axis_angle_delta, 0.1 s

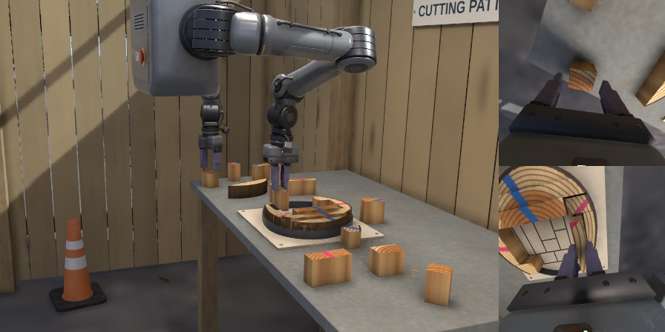R 302 -33 128, -2 0 -100, -100 3 2, 18. L 253 492 80, 0 0 -100, 33 -94 0, 70. Base. Camera -337 -1415 520, 36 91 -21, 93 -36 1

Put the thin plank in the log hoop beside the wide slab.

right position: 0.0 0.0 -2.4; rotation: 0.63 -0.78 -0.08 0.1; gripper: 1.1
left position: 0.0 0.0 -1.4; rotation: -0.05 -0.99 -0.14 0.1
